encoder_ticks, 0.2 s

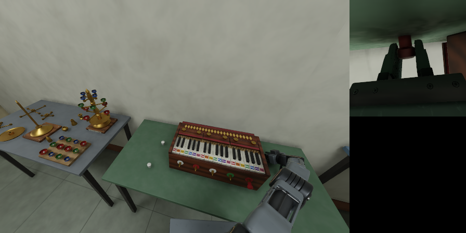R joints 50 87 35 60 53 76, 592 -435 29, 72 22 -66, -30 95 -1, 25. Torso joints 472. Base. Camera 26 170 792, 78 4 -62, 5 -100 0
2619,3033,2450,2728,2655,2915,25,472,0,0,2048

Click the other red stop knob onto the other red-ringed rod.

2614,2942,2548,2722,2640,2908,0,472,0,0,2048
